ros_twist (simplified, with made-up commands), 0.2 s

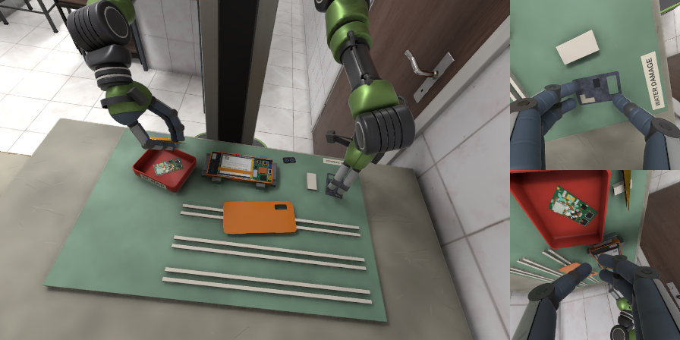R 441 -92 953, 8 63 -78, -96 26 11, 8, tips 0 -13 145, 12 12 147, -12 12 147. L 445 322 884, 6 -3 -100, -87 48 -7, 47, tips 0 32 145, 12 -32 146, -12 -32 146. Base. Camera 797 59 1388, -57 7 -82, -6 99 13

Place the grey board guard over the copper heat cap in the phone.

right_twist: {linear: {x: 0.000, y: 0.000, z: 0.000}, angular: {x: 0.00, y: 0.00, z: 0.00}}
right_gripper: {position: 0.008}
right_thumb: {thumb_x: 0.000, thumb_y: 0.000, thumb_z: 0.000}
right_index: {index_x: 0.000, index_y: 0.000, index_z: 0.000}
right_middle: {middle_x: 0.000, middle_y: 0.000, middle_z: 0.000}
left_twist: {linear: {x: 0.000, y: -0.002, z: 0.010}, angular: {x: 0.02, y: 0.03, z: -0.67}}
left_gripper: {position: 0.041}
left_thumb: {thumb_x: 0.000, thumb_y: -0.010, thumb_z: -0.002}
left_index: {index_x: 0.000, index_y: 0.000, index_z: 0.000}
left_middle: {middle_x: 0.000, middle_y: 0.000, middle_z: 0.000}
cmd_vel: {linear: {x: 0.000, y: 0.000}, angular: {z: 0.00}}
